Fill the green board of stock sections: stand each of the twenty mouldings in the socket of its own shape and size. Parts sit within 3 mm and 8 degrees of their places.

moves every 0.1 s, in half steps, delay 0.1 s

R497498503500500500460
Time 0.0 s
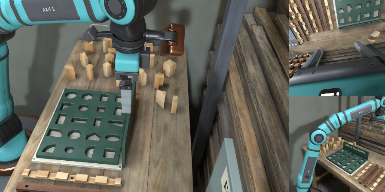C542 R496613377500600500504500600110

R496502514500500500460
R495510532500498500460
R491520562500498500460
R489530587500496500473
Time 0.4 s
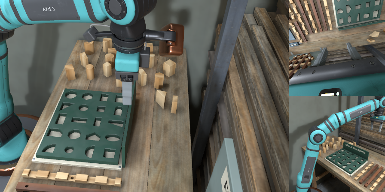C542 R496614380500600500503500600053

R485538608
R483544620500496500500
R483548628502496499500
R482550629502496499500
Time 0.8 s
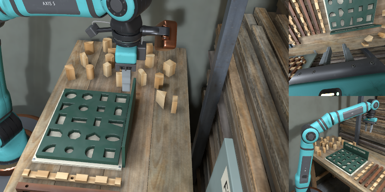C542 R494621397499600500501500600035

R483552630502496499500
R482554629500496500500
R483554630500494500500
R482556629
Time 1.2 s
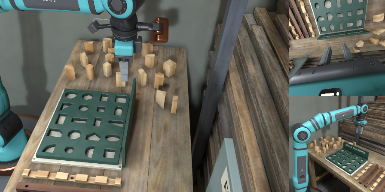C542 R491630418500600500499500600035

R483556628502496499500
R482558626502496499500
R483560625502496499500
R483562625502496499500
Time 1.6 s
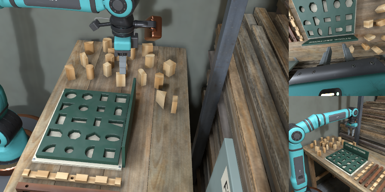C542 R489640439500600500496500600035

R483564625502496499500
R484568622502496499500
R484570619502496499500
R484574616500496500500
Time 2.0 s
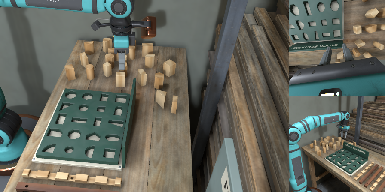C542 R487651460500600500494500600035

R486580612500496500500
R485586608502496499500
R488588593503496500500
R488586574
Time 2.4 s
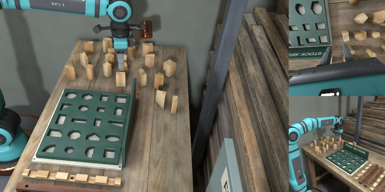C542 R485665478500600499491501600035

R492576548
R494560528
R497538513
hold
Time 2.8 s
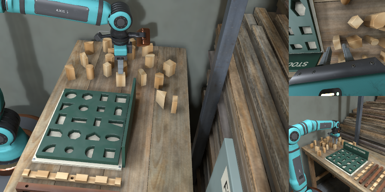C542 R484678487500600500491500600035

hold
hold
R497498500
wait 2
R496496498
hold
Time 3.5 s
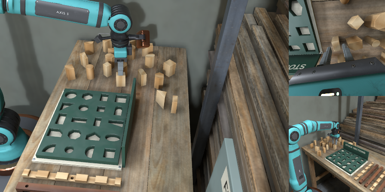C542 R484679487500600500491500600035

hold
hold
R497500500
R499516498
R500534500
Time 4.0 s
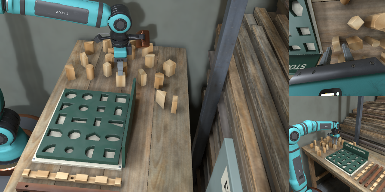C542 R483679487500600500491500600035

R502542499
R500538500499500498500
R499526498
R497516500
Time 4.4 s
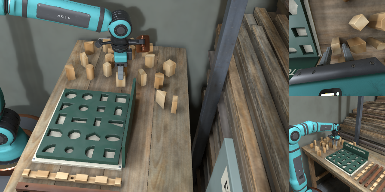C542 R484685487500600500491500600035

R497508500
hold
hold
hold
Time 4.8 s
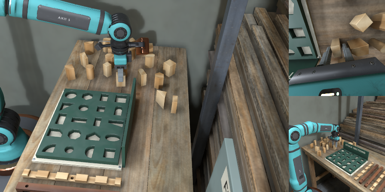C542 R484688487500600500491500600035

R499498498500500500465
hold
hold
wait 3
R497478500500498500500
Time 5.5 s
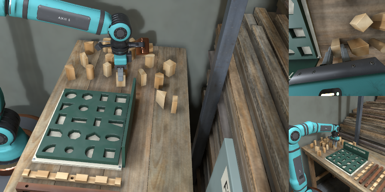C542 R484688487500600500491500600024

R495460497500494500500
R490446485500478500500
R484450471500460500500
R479460458500442500500
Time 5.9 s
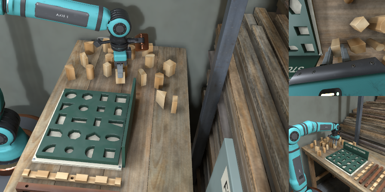C542 R483682485500600500484500599024

R475472453500434500500
R472482450500430500500
R472488448500428500500
R472488448500428500500
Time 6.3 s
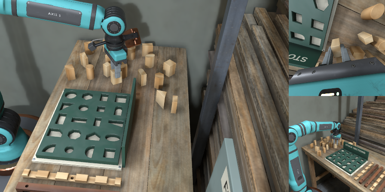C542 R479678478500600500449500586024

R472488448500428500500
R472490450500428500500
R474492449498426501500
R472492448498426501500
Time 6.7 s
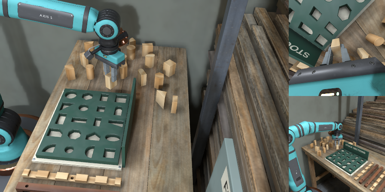C542 R475676469501600501418500558024

R474492449500428500500
R475500453500436500500
R478508461500444500500
R484520474498462501500
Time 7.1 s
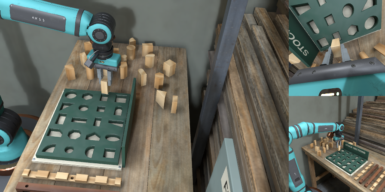C542 R471676461500600501402500521024

R490526485498478501500
R495520494
hold
hold
